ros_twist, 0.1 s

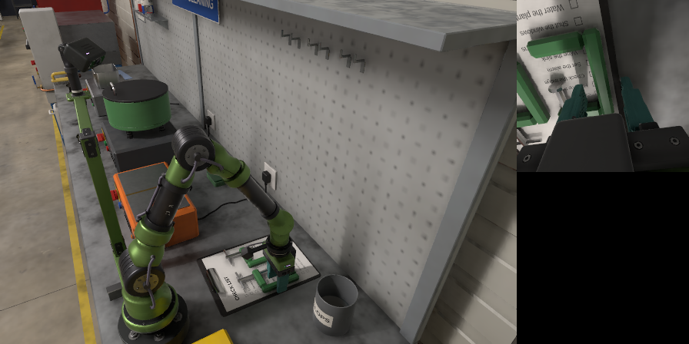R 338 -41 31, 0 0 -100, -6 -100 0, 46. Camera -38 -599 826, 41 73 -54, 88 -48 1

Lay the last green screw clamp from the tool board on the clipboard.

twist: {linear: {x: 0.000, y: 0.000, z: 0.178}, angular: {x: 0.00, y: 0.00, z: 0.00}}
gripper: {position: 0.046}
